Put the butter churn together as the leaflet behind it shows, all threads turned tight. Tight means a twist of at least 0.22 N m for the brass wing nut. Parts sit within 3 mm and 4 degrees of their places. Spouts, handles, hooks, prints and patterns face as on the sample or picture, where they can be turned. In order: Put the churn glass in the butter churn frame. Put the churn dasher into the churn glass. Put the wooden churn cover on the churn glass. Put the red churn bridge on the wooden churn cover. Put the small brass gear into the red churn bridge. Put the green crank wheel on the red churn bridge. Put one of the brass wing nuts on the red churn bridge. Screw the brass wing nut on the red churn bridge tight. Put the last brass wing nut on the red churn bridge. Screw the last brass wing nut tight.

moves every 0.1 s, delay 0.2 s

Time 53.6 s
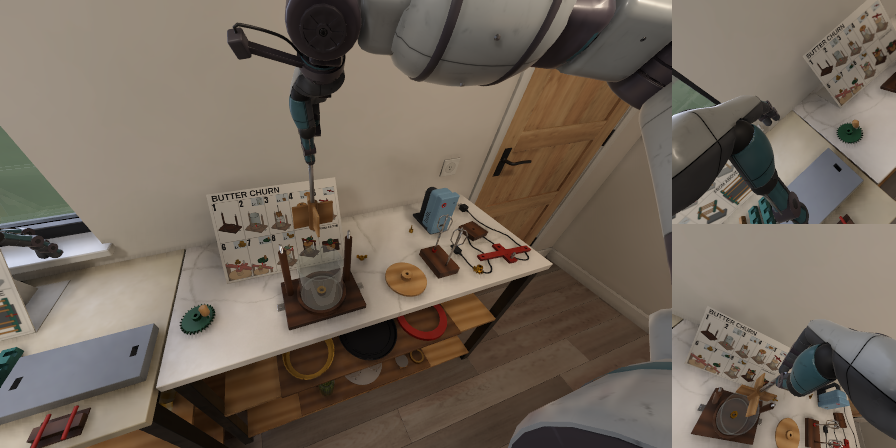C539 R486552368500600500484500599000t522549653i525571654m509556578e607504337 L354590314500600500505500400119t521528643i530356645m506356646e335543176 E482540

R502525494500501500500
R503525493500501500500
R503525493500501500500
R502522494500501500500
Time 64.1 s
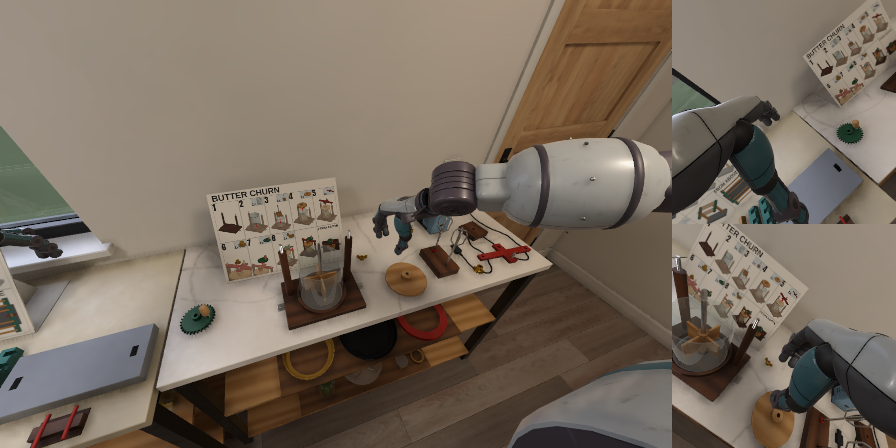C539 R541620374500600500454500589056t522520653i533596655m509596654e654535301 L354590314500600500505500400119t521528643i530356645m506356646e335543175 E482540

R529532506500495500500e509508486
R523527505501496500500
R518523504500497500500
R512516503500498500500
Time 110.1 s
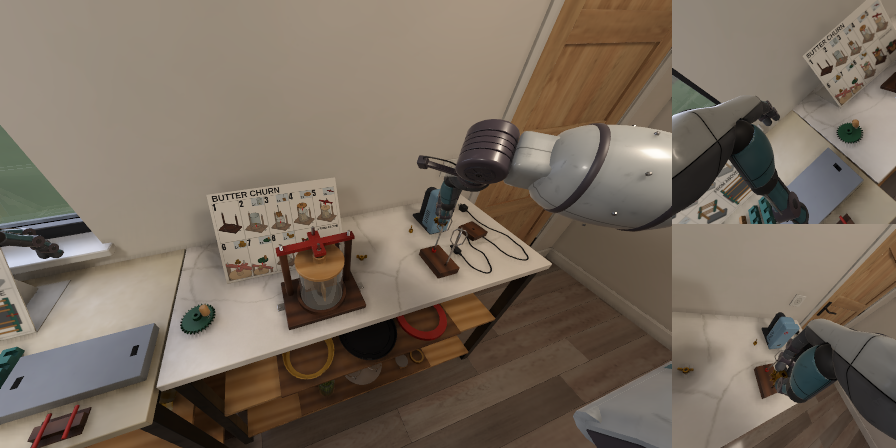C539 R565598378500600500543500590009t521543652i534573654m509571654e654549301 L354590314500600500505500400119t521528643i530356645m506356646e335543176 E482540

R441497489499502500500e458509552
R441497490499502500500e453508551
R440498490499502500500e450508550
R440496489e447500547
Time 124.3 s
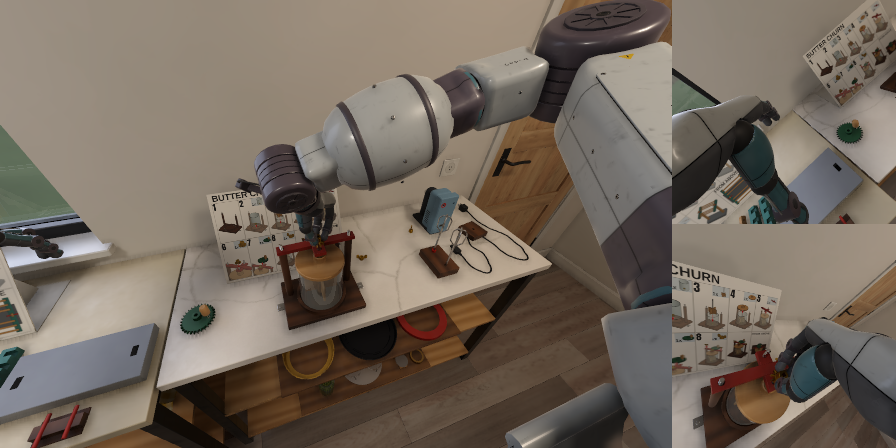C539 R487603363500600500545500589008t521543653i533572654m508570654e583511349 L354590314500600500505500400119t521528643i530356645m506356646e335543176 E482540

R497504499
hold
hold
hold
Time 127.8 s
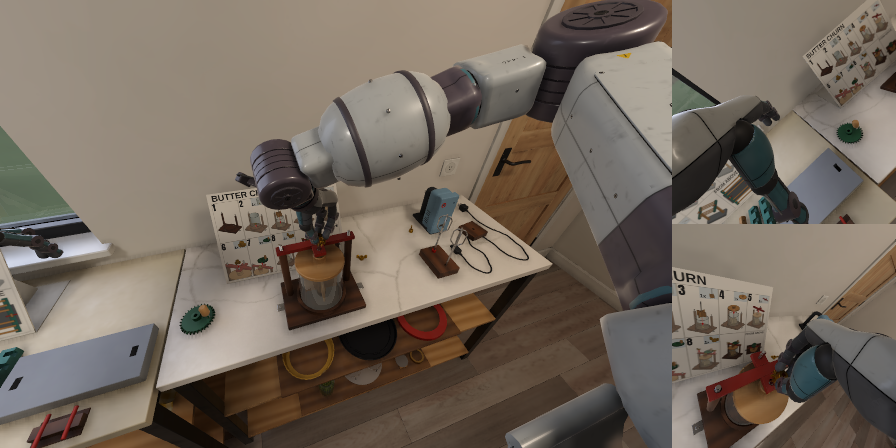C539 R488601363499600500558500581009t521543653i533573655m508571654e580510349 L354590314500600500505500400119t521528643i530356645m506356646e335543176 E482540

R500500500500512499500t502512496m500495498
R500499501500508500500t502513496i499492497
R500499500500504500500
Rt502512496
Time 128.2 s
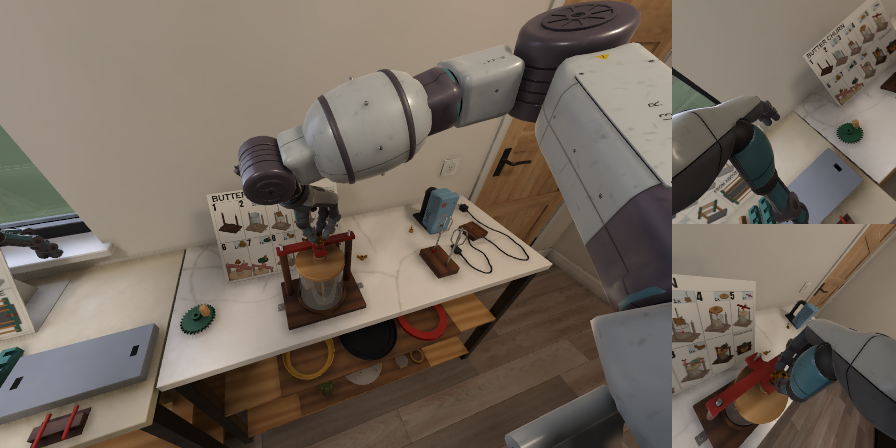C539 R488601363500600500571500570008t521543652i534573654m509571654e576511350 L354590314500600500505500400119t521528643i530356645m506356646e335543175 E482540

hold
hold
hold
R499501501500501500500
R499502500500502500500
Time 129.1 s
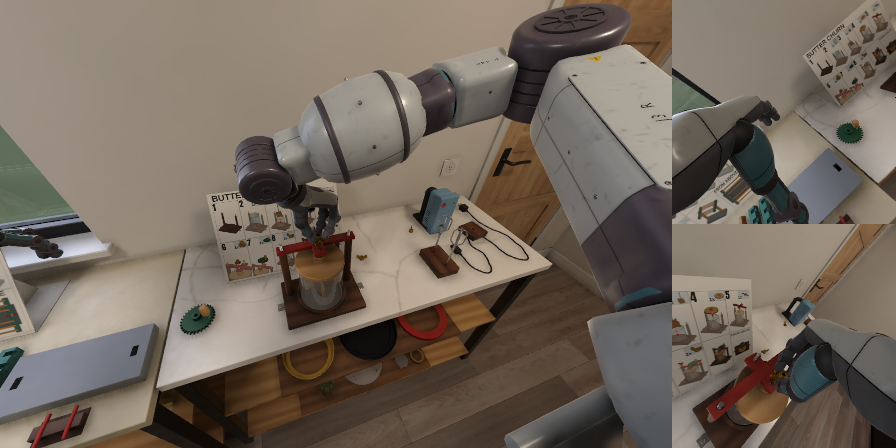C539 R487601363500600500574500568008t521543652i534573654m509571654e574512351 L354590314500600500505500400119t521528643i530356645m506356646e335543176 E482540

R500506500
R500505500
R500503500
Re499498500
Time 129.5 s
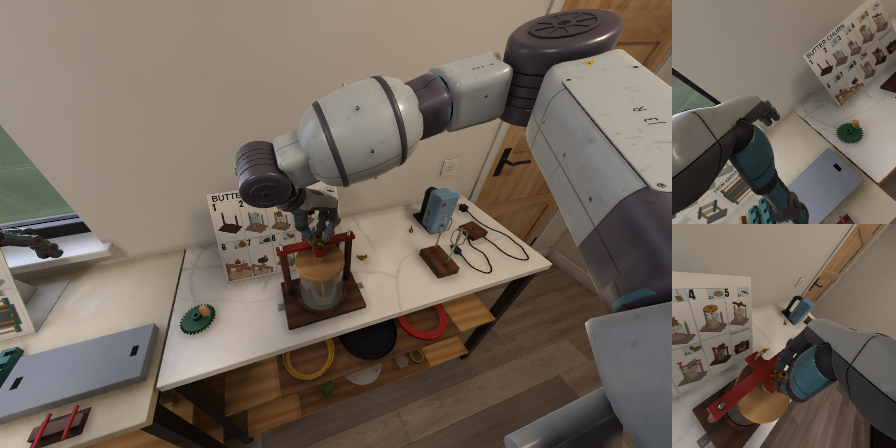C539 R487604363500600500574500567008t521543652i534573654m509571654e574513351 L354590314500600500505500400119t521528643i530356645m506356646e335543176 E482540

hold
R500500500
hold
hold
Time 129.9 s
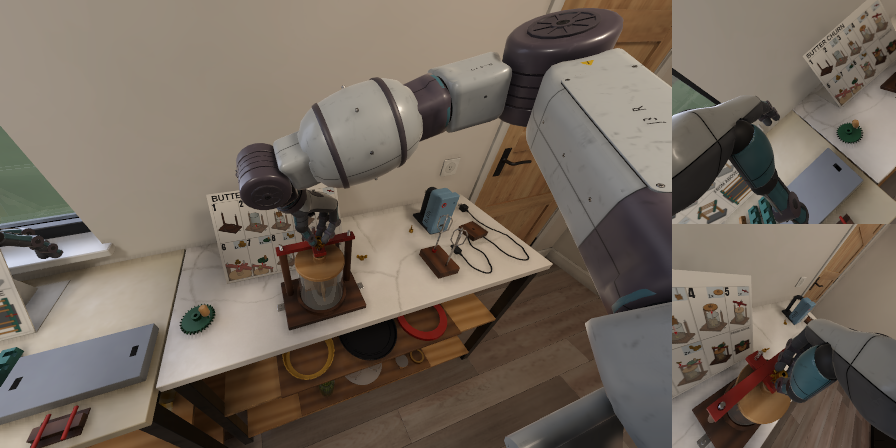C539 R487604363500600500574500567008t521543652i534573654m509571654e574513351 L354590314500600500505500400119t521528643i530356645m506356646e335543175 E482540

R500501500t502509497i498493498
R500502500t502508498m500496498
R500505500i498494498
R500507500t502508498
R500507500t502508498i499495498m500497499
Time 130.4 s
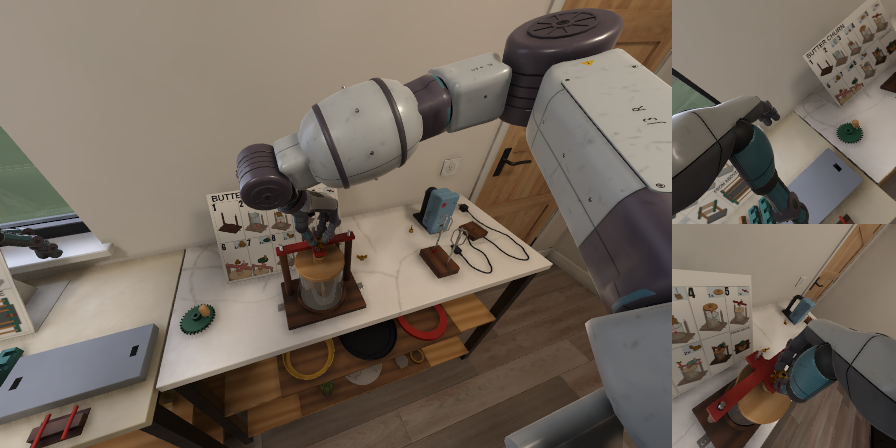C539 R487604363500600500574500567009t521543653i534573654m509571654e574513351 L354590314500600500505500400119t521528643i530356645m506356646e335543175 E482540

R500506500
R500505500
R500504500t501507498
hold
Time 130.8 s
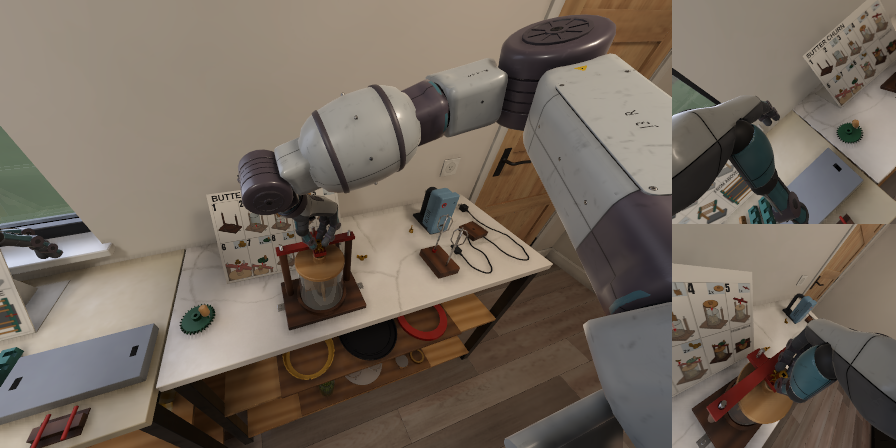C539 R487607363500600500574500567009t522543653i533573654m509571654e573515352 L354590314500600500505500400119t521528643i530356645m506356646e335543175 E482540

hold
R500500500
Rt501506498i499497499m500498499
Rt500502500i500499500m500499500
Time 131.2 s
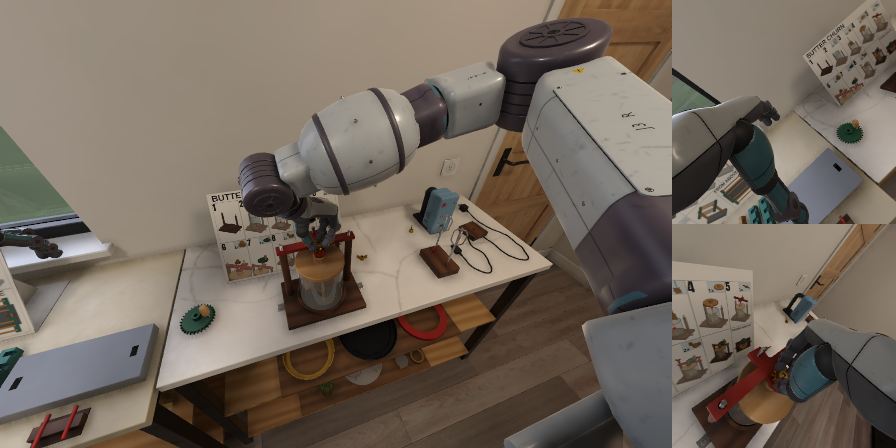C539 R487608363500600500574500567009t522542653i533572654m509571654e573515352 L354590314500600500505500400119t521528643i530356645m506356646e335543176 E482540

Rt500499500i500501500m500501500
hold
Rt500499500i500501500m500502500
R500500500i500501500
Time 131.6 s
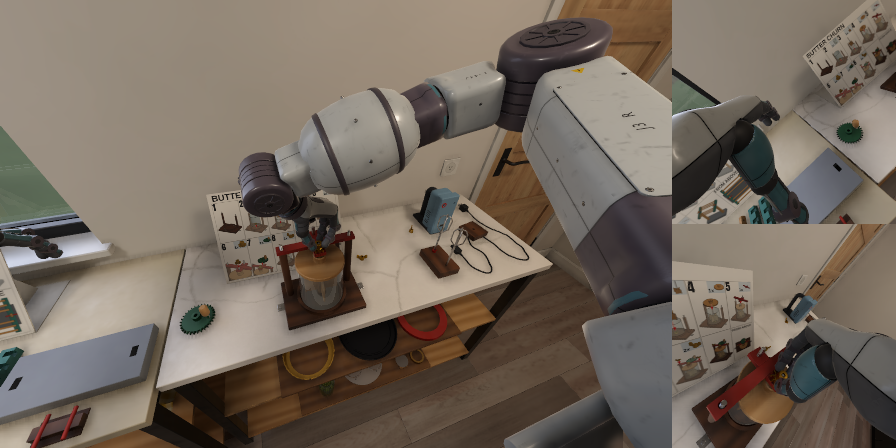C539 R487608363500600500574500567012t521541653i534574654m509572654e573515352 L354590314500600500505500400119t521528643i530356645m506356646e335543175 E482540

Rt500497500i500503500m500504500
Rt500493500i500508500m500510500
Rt500492500i500509500m500511500
hold
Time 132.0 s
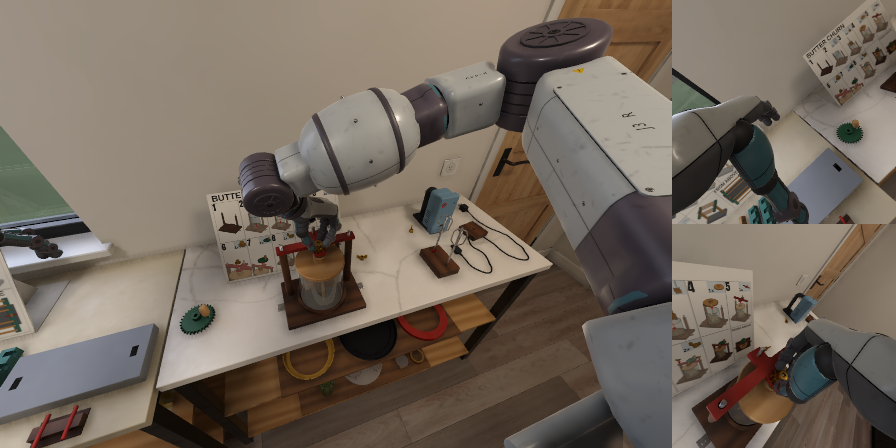C539 R487608363500600500574500567019t521538653i534578654m509577654e573515352 L354590314500600500505500400119t521528643i530356645m506356646e335543175 E482540

hold
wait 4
Lt500498502i501502502m500501501
Lt500494504i502507505m501504503
Lt503490507i503511508m502509506
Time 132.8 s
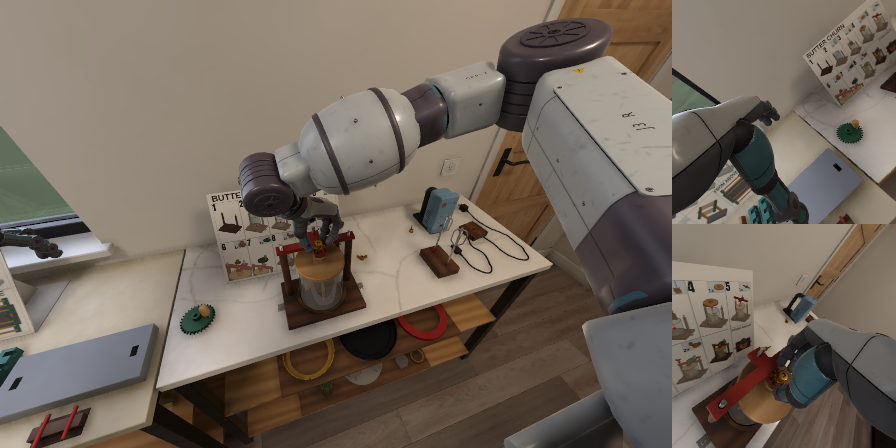C539 R487608363500600500574500567032t521532653i534584654m509584654e573515352 L354590314500600500505500400119t521528643i530356645m506356646e335543175 E482540

Lt504487507i503512507m503512507
Lt500490504m502510505
Lt498495502
hold
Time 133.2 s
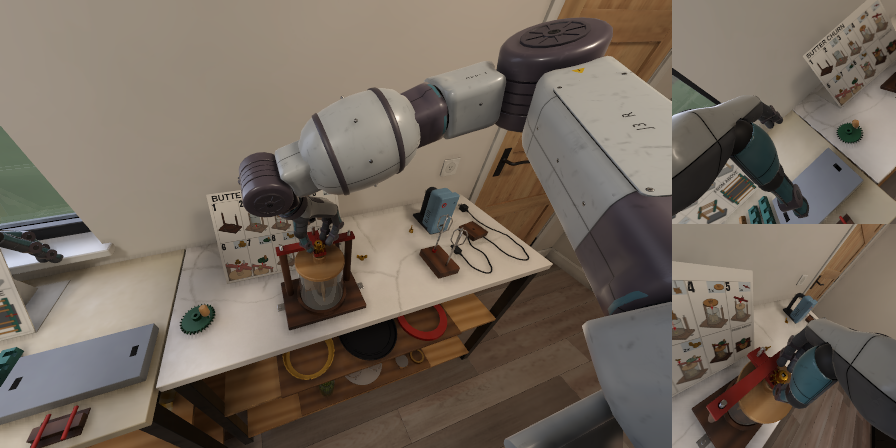C539 R487608363500600500574500567032t521532653i534584654m509584654e573515352 L354590314500600500505500400119t524517651i533368653m508366653e335543175 E482540

hold
R500496500 L501501501t500494502i500501501m500503501
R500491500500501500500 L503502502t500491502i500505501m500506501
R503485502500502500500 L506505504t500488501i500508501m500509500
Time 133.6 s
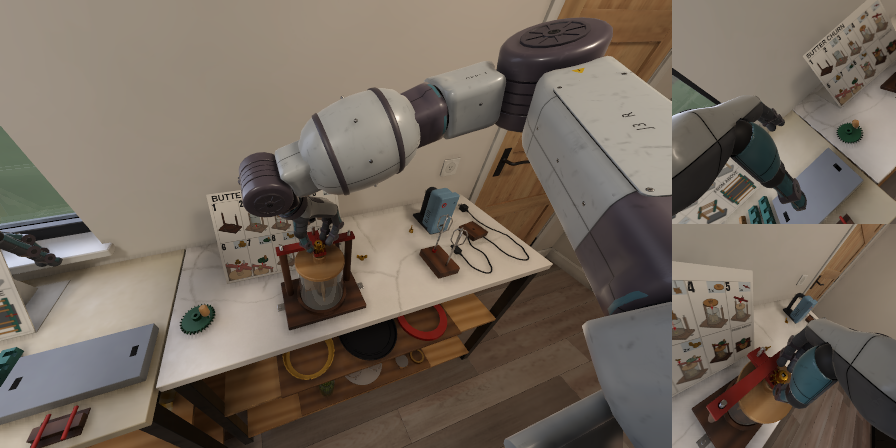C539 R487608363500600500574500567032t521532653i534584654m509584654e573515352 L354590314500600500505500400119t522514652i534370654m509370654e335543176 E482540

R507482505499503500500e507485494 L508507505t500489500i500509500m500510500
R513480510499506500500e509473490 L511509507t500491499i501505498m500511499
R518479515500509500500e511472489 L512510509t499491500m500511500
R525481519500512500500e518482490 L515514510t500490500i500503499m500511500
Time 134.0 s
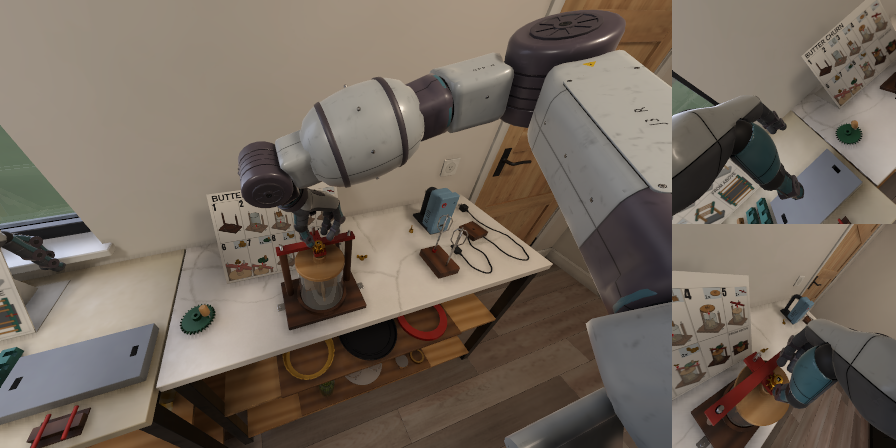C539 R489602364500600500576500565032t521532653i534584654m509584654e576509350 L357592315500600500505500400097t522499654i533383657m509381655e335544178 E482540

R531483524500514500500 L517516512500499500500t500489500i500506500m500511500
R537486530500517500500 L518515513t500489500i500510500m500511500
R542493533500519500500 L519516513t500490500i500511500m500511500
R544497534500521499500e524505494 L519516513t500491500i500511500m500511500e497508517
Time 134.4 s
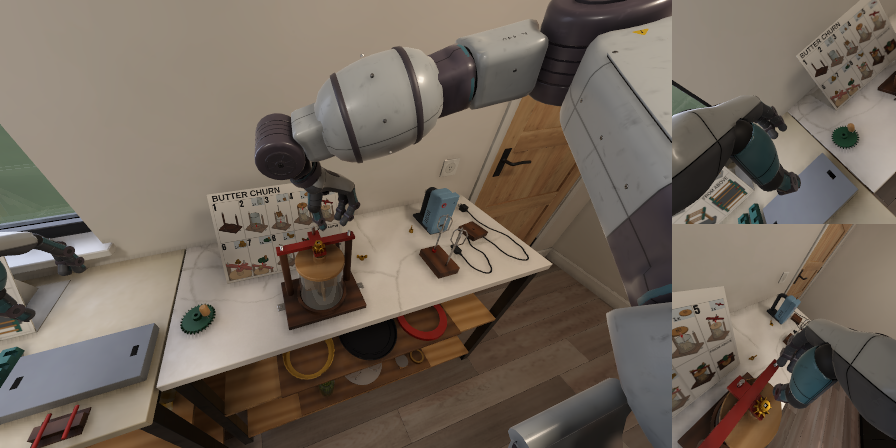C539 R500594373500600500586500550032t521532653i534584654m509584654e585505346 L363598320500600500506500400075t522487653i534389655m509395654e334549185 E482540

R544497534500521499500e521504494 L518516513t500492500i500510500m500511500
R543497533500521499500e519506495 L517515513t500493500i500511500m500505500
R543497533501520500500e518507495 L518516512t500499500i500511500m500504500
R544499534500520500500e516507496 L518516512500499500500t500498500i500505500
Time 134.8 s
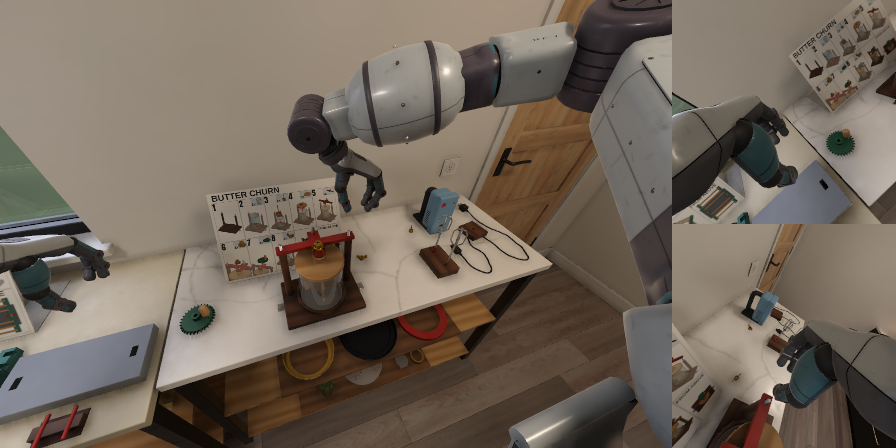C539 R517592386500600499597500523032t521532653i534584654m509584654e594507344 L370604325500600500506500400050t521476653i534403655m509409654e333552192 E482540

R544498535500521500500e513505496 L518515513t500501500i500501500m501500500
R544499534500521499500 L518516513t500494499i500502499m500503499
R542497533501520499500 L518515513t500499500i500502500m500501500
R539498530501518499500 L518517512t500498500
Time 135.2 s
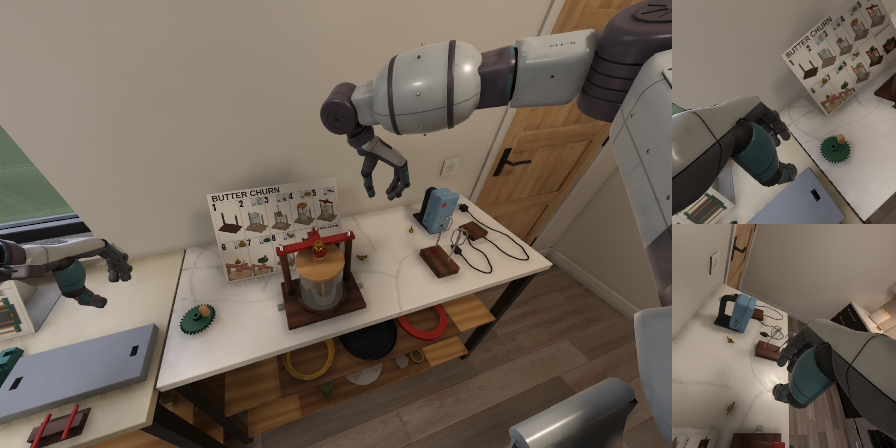C539 R535591400499600499600501494032t521532653i534584654m509584654e600510342 L377611330500600500507500400044t522474653i534410655m509411654e333557200 E482540

R534499526501516499500 L518517512t500493499i500504500m500503500
R527498522501513499500e499502501 L518515512t499500500i500501500m500499500
R522499517500510500500 L517515512t500502500i500499500m500499500
R515499512500507500500 L516516512500499500500
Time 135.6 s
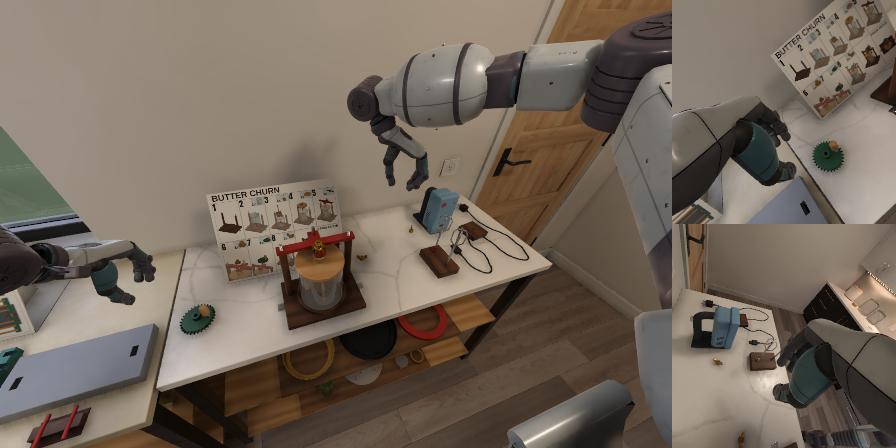C539 R550590412500600500595500469032t521532653i534584654m509584654e601513342 L385617335500600500507500400035t522469653i534414654m509414654e333563208 E482540

R509500507501504500500 L516516511
R504500503501502499500 L515515510
L512514508
L509511506
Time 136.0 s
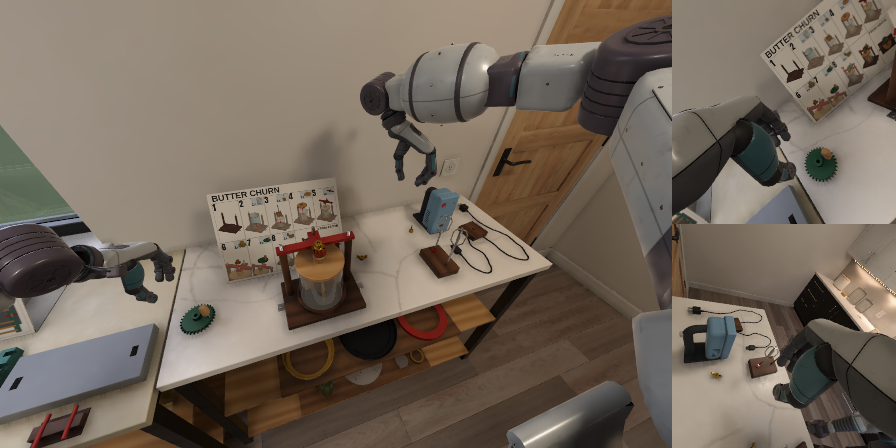C539 R556590417499600500592500461032t521532653i534584654m509584654e601514343 L391624340500600500508500400040t521472653i534412655m509412654e335568215 E482540

L505509504
L503506502
L502505501
hold
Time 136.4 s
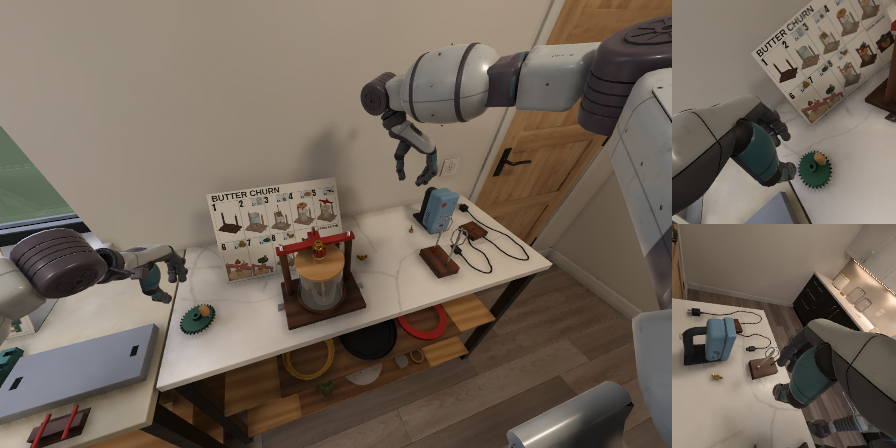C539 R556590417500600500592500460032t521532653i534584654m509584654e601514343 L395628342500600500508500400040t521472653i534412655m509412654e336571219 E482540

hold
hold
L500506500
L501514500
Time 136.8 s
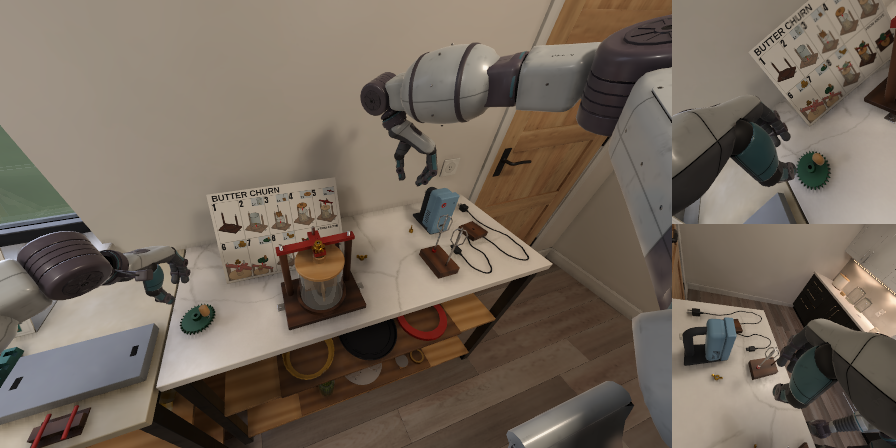C539 R556590417500600500592500460032t521532653i534584654m509584654e601514343 L395629343500600500508500400040t521472653i534412655m509412654e336572219 E482540

L502527500e502507501
L502536501e503510502
L502542501
L502544501
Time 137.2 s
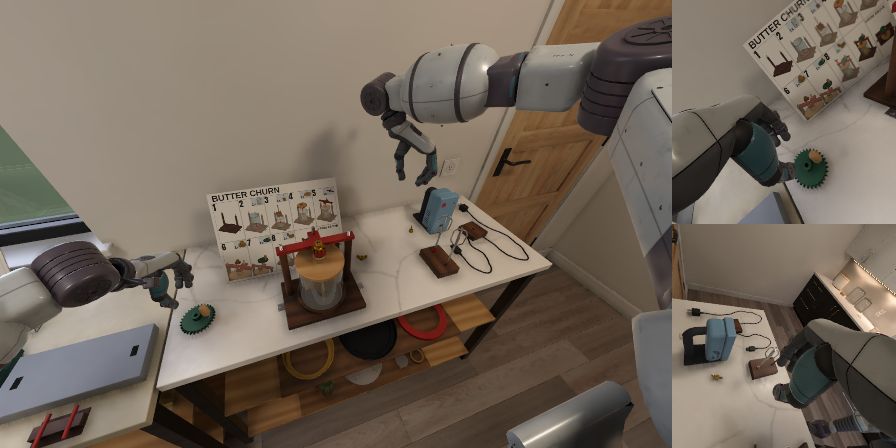C539 R556590417500600500592500460032t521532653i534584654m509584654e601514343 L395638343500600500508500400040t521472653i534412655m509412654e337575219 E482540

L501542500
L500538500
L500530499
L501521500
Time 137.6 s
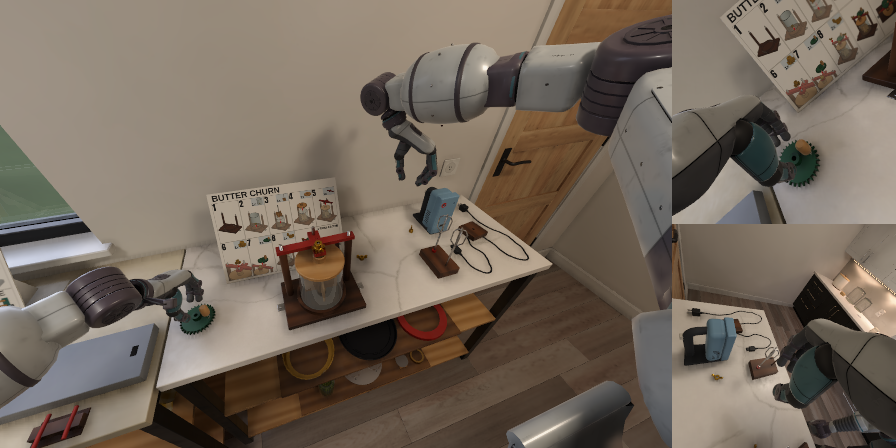C539 R556590417500600500592500461032t521532653i534584654m509584654e601514343 L396655343500600499508499400040t521472653i534412655m509412654e339582220 E482540

L500512500
L500506500
hold
hold
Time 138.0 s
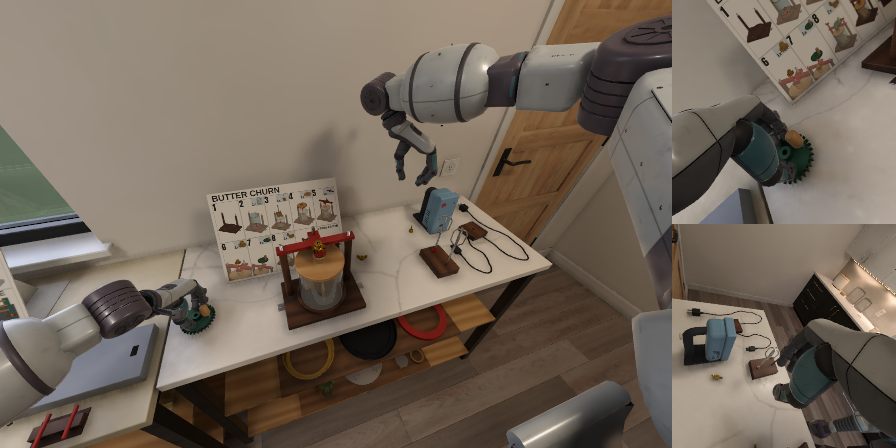C539 R556590417500600500592500460032t521532653i534584654m509584654e601514343 L396661343500600500508500400040t521473653i534412655m509412654e340584220 E482540

hold
Lt500499500i500502500m500501500
Lt500495500i500505500m500505500
Lt500492500i500509500m500508500
Lt500489500i500511500m500510500
Lt500489500i500511500m500511500
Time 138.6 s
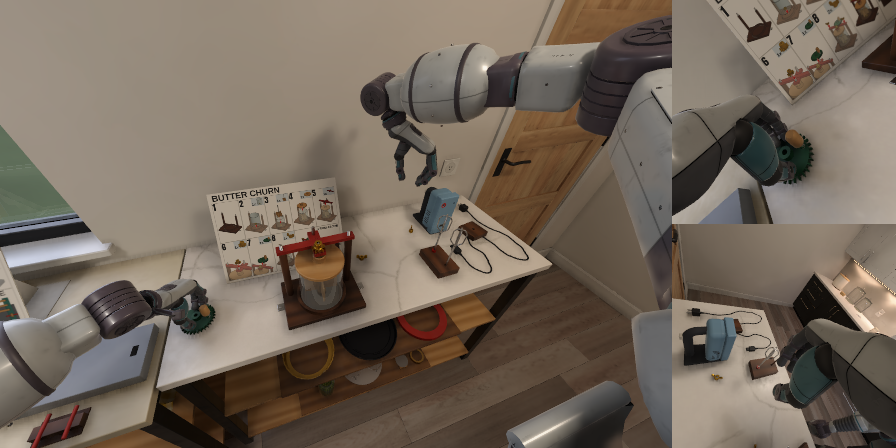C539 R556590417500600500592500460032t521532653i534584654m509584654e601514343 L396661343500600500508500400032t521469653i534416655m509416654e340584220 E482540

Lt500491500i500505500m500505500
Lt500502500i500505500m500505500
Lt500496498i499503499m500501499
Lt501490497i499506498m500504498
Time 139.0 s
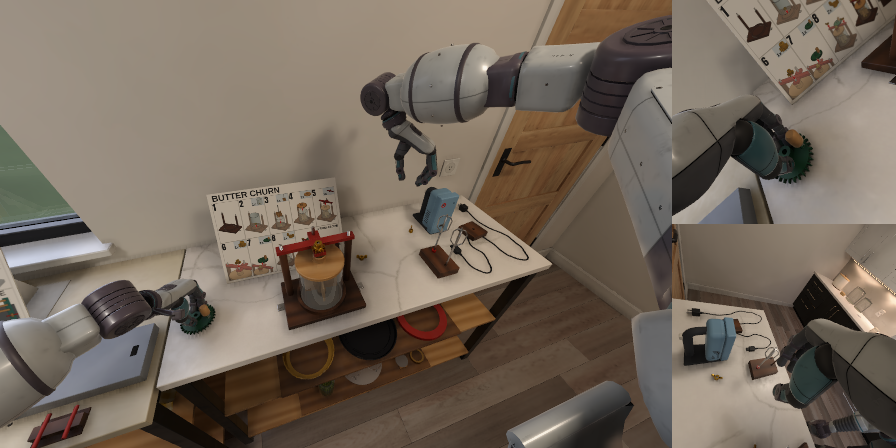C539 R556590417500600500592500460032t521532653i534584654m509584654e601514343 L396661343500600500508500400017t521462654i534425655m509425655e340584220 E482540

Lt502484495i498507497m500505497
Li499506498
Lt501484496i499507498m500505498
Lt501485496
hold
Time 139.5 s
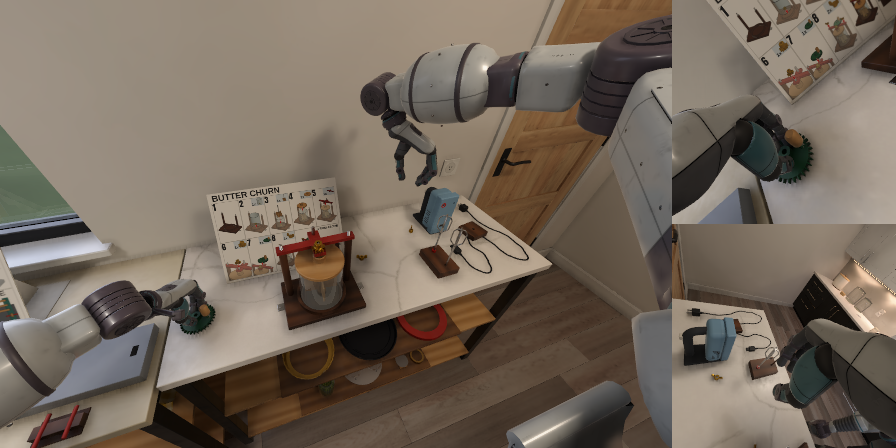C539 R556590417500600500592500460032t521532653i534584654m509584654e601514343 L396661343500600500508500400015t521461653i534426655m509426654e340584220 E482540

hold
L500496500
L501491500
L503483502e497492503
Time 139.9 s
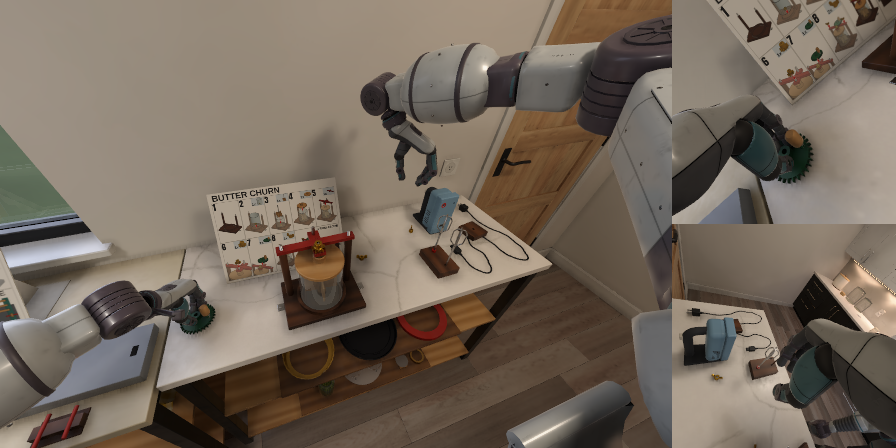C539 R556590417500600500592500460032t521532653i534584654m509584654e601514343 L396661343500600500508500400014t521461653i534426655m509426654e340584220 E482540

L507476503e497490506
L512468505500499500500
L517463507
L524457510500498500500
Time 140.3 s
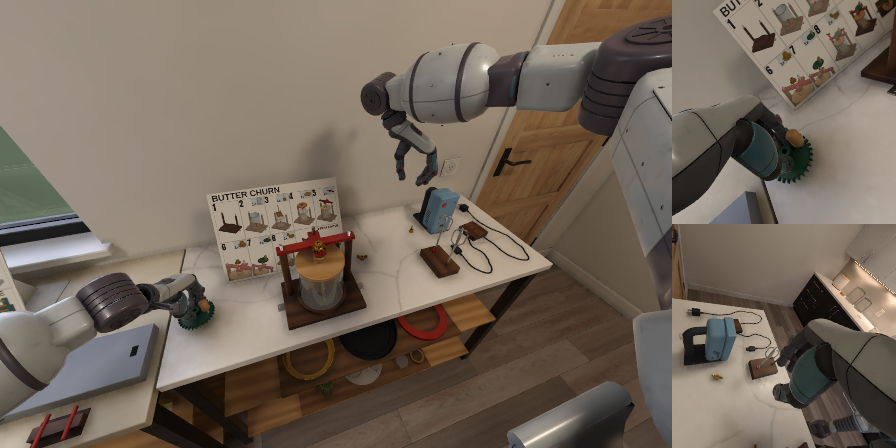C539 R556590416500600500592500460032t521532653i534584654m509584654e602514343 L398652344500600500509500400014t521461653i534426655m509426654e339581221 E482540

L529455511
L535454514500497500500
L537455515499497500500e510497540
L539456516499497500500e512495545
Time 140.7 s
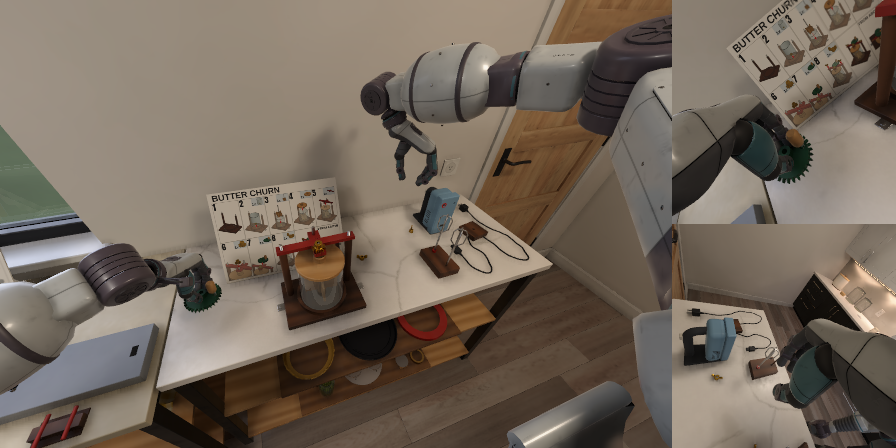C539 R556590417500600500592500460032t521532653i534584654m509584654e601514343 L409634348500600500512500401014t521461653i534426655m509426654e341580231 E482540

L539455516500497500500e514494546
L540457515500497500500e517496548
L539456515500497500500e519493549
L539457516500497500500e522490550
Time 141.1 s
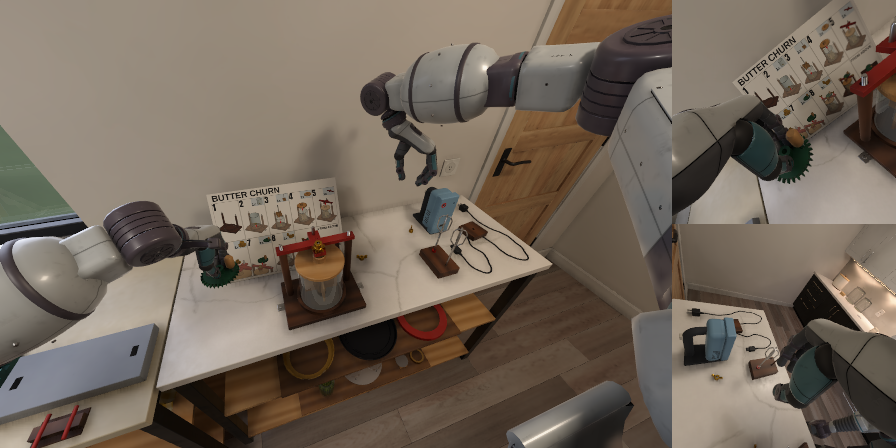C539 R556590417500600500592500460032t521532653i534584654m509584654e601514343 L425617355500600500516500401014t521461653i534426655m509426654e346579250 E482540

R500500500 L541460516500497500500t502486496i498508497m499506498e526489551
L544464517500497501500e530489552
L546468518500496501500e534489552
L548474519500496500500e538491552
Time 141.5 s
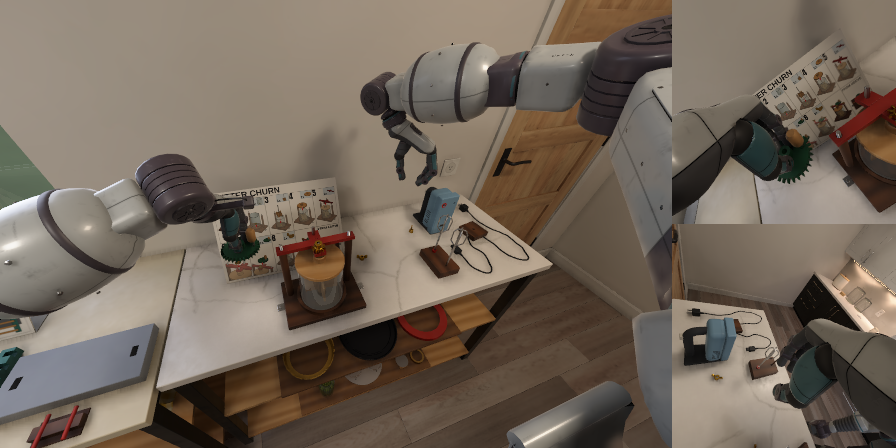C539 R556590417500600500592500460032t521532653i534584654m509584654e601514343 L442601362500600500520500402014t521461653i534426655m509426654e356575270 E482540

L551479520500496500500e541492549
L551488520500496500500e543494546
L550493520500496500500e543495541
L544503517500497500500e539500533
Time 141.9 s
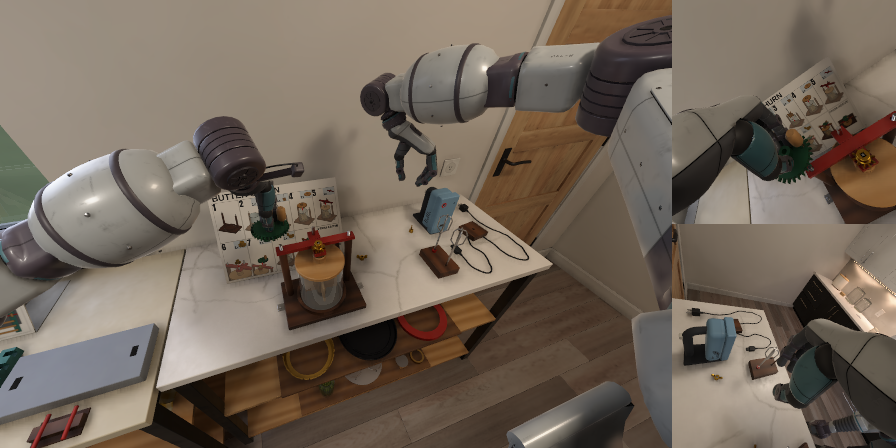C539 R556590417500600500592500461032t521532653i534584654m509584654e601514343 L461592370500600500526500404014t521461653i534426655m508426654e372571290 E482540

L538506515501497500500e534502525
L529507511501498500500
L521509508501498500500
L512510504500499500500
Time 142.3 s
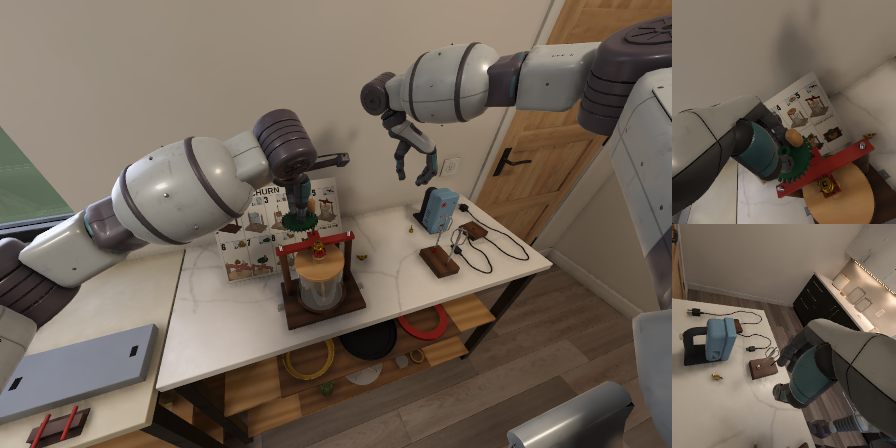C539 R556590417500600500592500461032t521532653i534584654m509584654e601513343 L477594376500600500530500405014t521461653i534426655m508426654e386571301 E482540

L506507502
hold
hold
L500499500
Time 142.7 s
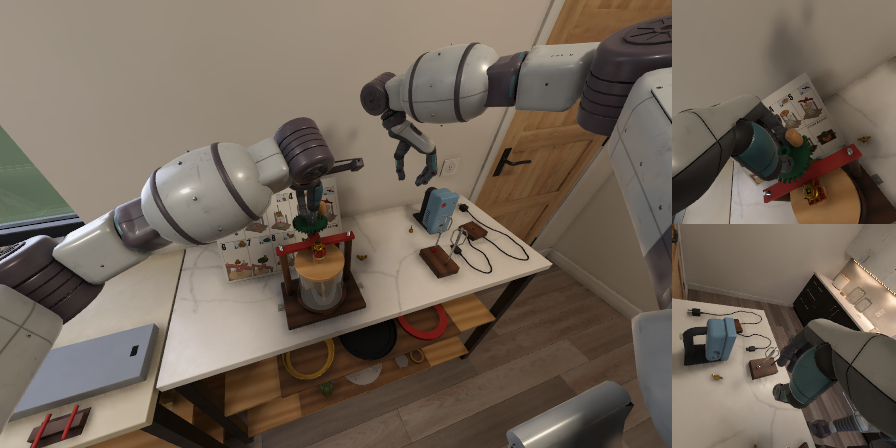C539 R556590417500600500592500460032t521532653i534584654m509584654e601514343 L481597377500600500531500405014t521461653i534426655m508426654e390573303 E482540

hold
hold
L501500500501500499500
L501501500
L502503500501501499500
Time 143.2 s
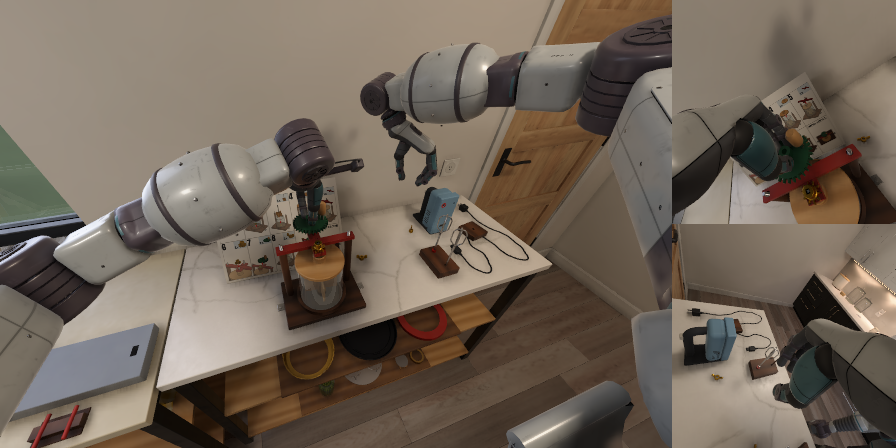C539 R556590417500600500592500460032t521532653i534584654m509584654e601514343 L481597378500600500531500405014t521461653i534426655m508426654e390573303 E482540

L503504499502501499500
L503505499
L502506500501500499500
L501507500
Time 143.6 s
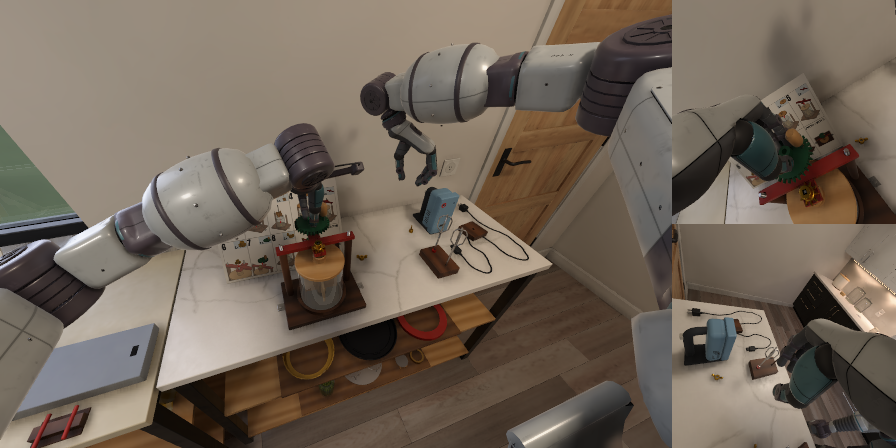C539 R556590417500600500592500460032t521532653i534584654m509584654e601514343 L482599378501600502531502405014t521461653i534426655m508426654e389575302 E482540

L500507500
L500505500
L500503500
hold
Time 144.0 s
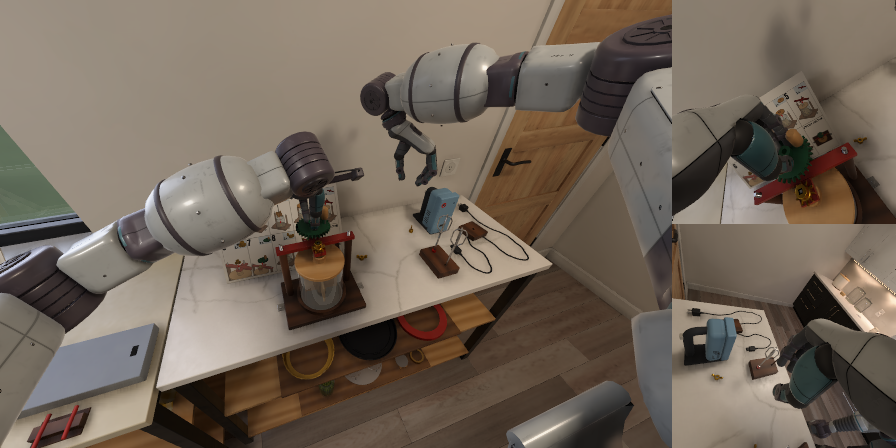C539 R556590417500600500592500460032t521532653i534584654m509584654e601514343 L482602378502600502531502405014t521461653i534426655m508426654e389577302 E482540

hold
hold
L500501500
L500502500
L500505500
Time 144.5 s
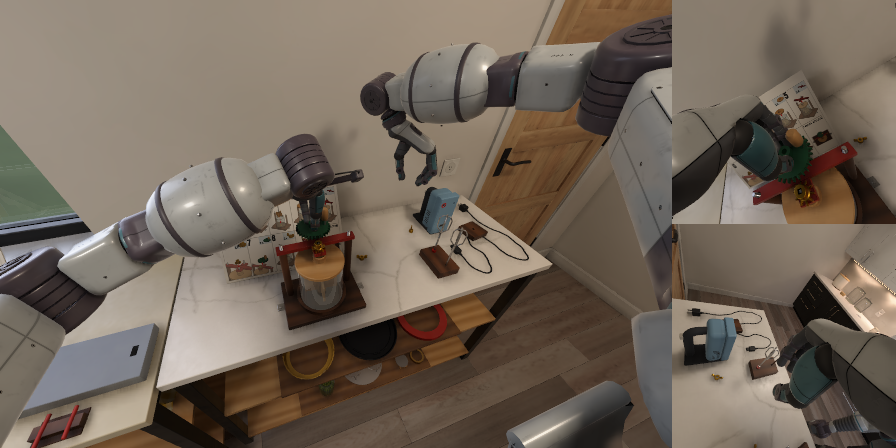C539 R556590417500600500592500460032t521532653i534584654m509584654e601514343 L482602378502600502531502405014t521461653i534426655m508426654e389577302 E482540

L500506500
L500507499
L500506499e498501499
L500505500e498500499
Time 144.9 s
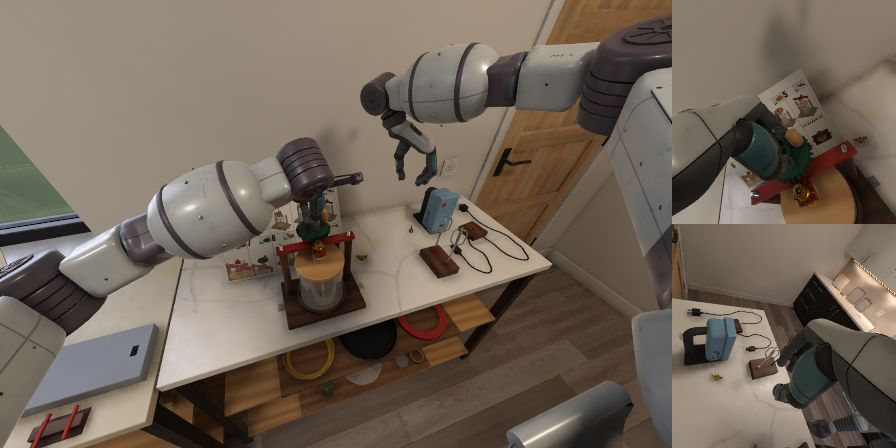C539 R556590417500600500592500460032t521532653i534584654m509584654e601514343 L482604378502600502531502405014t521461653i534426655m508426654e389579301 E482540

L500503500e498500499
hold
hold
hold
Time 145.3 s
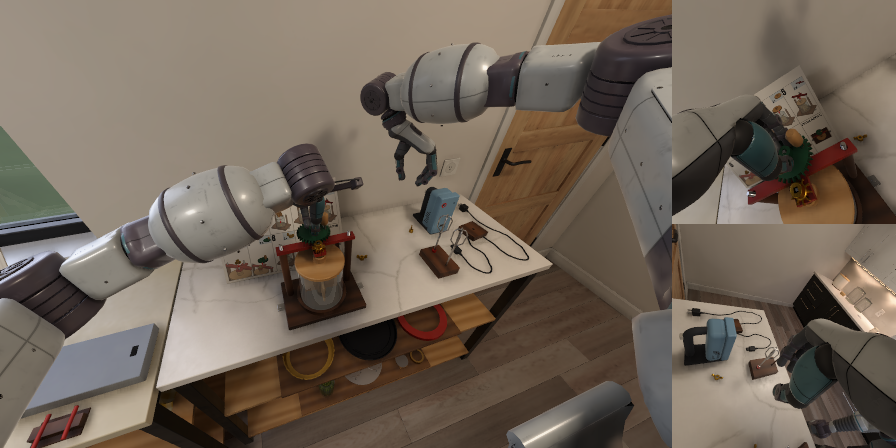C539 R556590417500600500592500461032t521532653i534584654m509584654e601514343 L482606378502600502530502405014t521461653i534426655m508426654e389579301 E482540

L500500500t501488497
L500502500t501489497m500505498
L500503500t501490498i499507498m500504498
L500503500t501490498
Lt501491498i499506498
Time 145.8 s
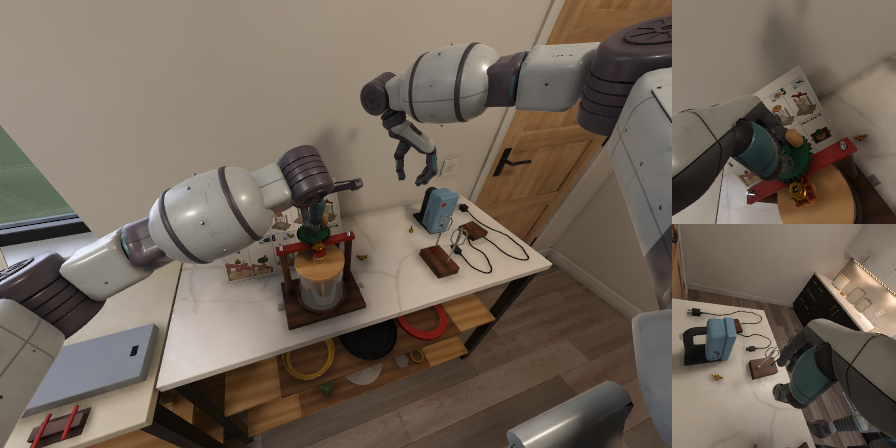C539 R556590417500600500592500460032t521532653i534584654m509584654e601514343 L482607378502600502530502405014t521461653i534426654m508426654e389579301 E482540

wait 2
Lt501492498m500503499
L500501500501501500500t501490497m500504498
L500501500501504500500t501487497i498508498m500506498
L500500500500508500500t502486496i498508497
